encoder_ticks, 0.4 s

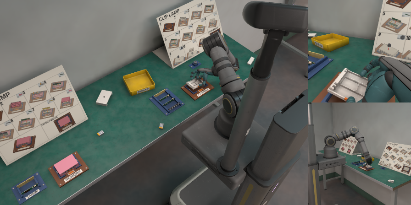R joints 17 65 -36 103 -79 -81 81, 420 -152 32, 2 67 -74, 100 -2 1, 32, tips 13 10 95, 13 70 97, 5 38 52. Torso joints 577. Base. Camera -339 738 1252, 50 -40 -77, -63 -77 -1
2237,2782,1641,3222,1146,1124,2974,32,13,10,95,13,70,97,5,38,52,577,0,0,2048

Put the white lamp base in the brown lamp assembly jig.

2184,2735,1623,3310,1198,1203,2881,17,14,16,94,14,63,96,5,38,52,577,0,0,2048
